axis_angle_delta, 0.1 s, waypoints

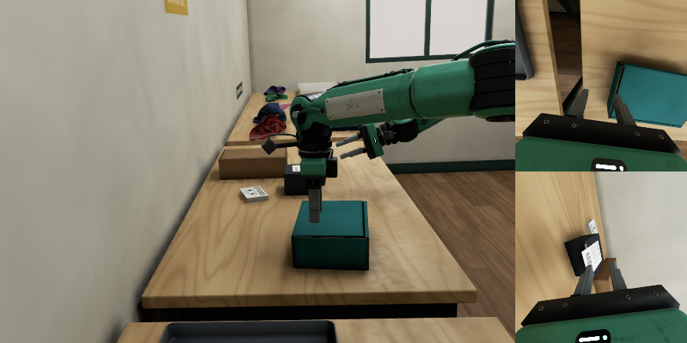R 697 -460 935, 94 12 -31, 31 3 95, 31. L 737 165 952, 0 -1 -100, -1 -100 1, 48. Base. Camera 660 1161 1316, 18 -95 -26, -98 -18 -5

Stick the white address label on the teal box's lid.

right position: 1.0 -1.5 -2.5; rotation: -0.02 -1.00 0.00 2.9
left position: 0.0 0.1 0.0; rotation: 0.54 -0.19 0.82 0.1
base: 0.0 0.0 0.0
